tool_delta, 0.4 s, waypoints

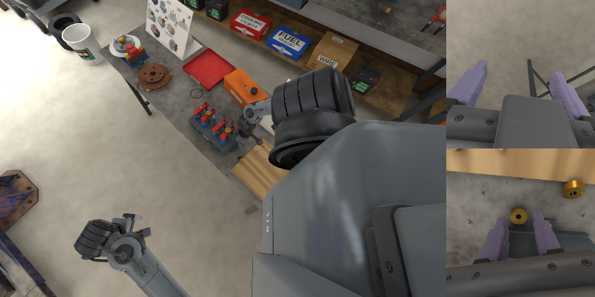R 108 978 430, 0 100 0, -49 0 -87, 38. L -301 718 -23, 0 100 0, 9 0 100, 94. Base. Head -85 68. Camera 1020, 0 93 38, 100 0 0

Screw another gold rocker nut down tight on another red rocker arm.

R501496514501500499500 L500500500
